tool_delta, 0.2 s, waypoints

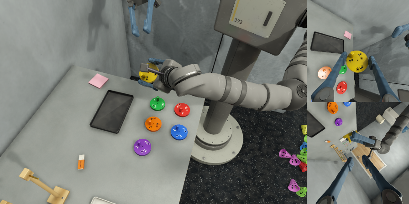R -46 463 654, 1 42 -91, 85 -48 -21, 30. L -23 583 567, -45 57 69, 44 -53 73, 73. Camera 873, -1 80 59, 100 1 0

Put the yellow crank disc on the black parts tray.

R470475444510494506529 L503454560524507505488
